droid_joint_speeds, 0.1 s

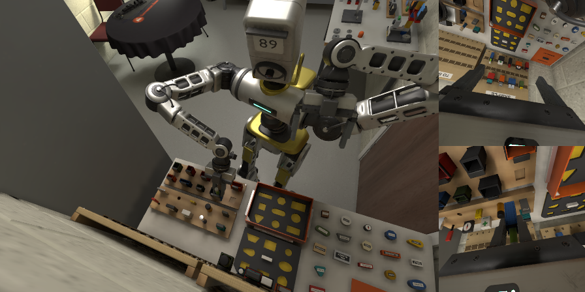R joints 108 17 -117 121 -120 62 -83, 404 0 137, 47 16 -87, -32 95 0, 22. L joints 27 133 49 131 -37 97 -100, 198 227 467, 49 21 -85, -40 92 0, 110. Torso joints 466. Base. Camera 565 285 969, -33 -43 -84, -64 76 -13

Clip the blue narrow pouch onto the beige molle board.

[0.08, 0.44, -0.12, -0.33, 0.23, -0.36, -0.78, 0.86, 0.00, 0.00, 0.00, 0.00, 0.00, 0.00, 0.00, 0.00, 0.001, 0.000, 0.000, 0.00]
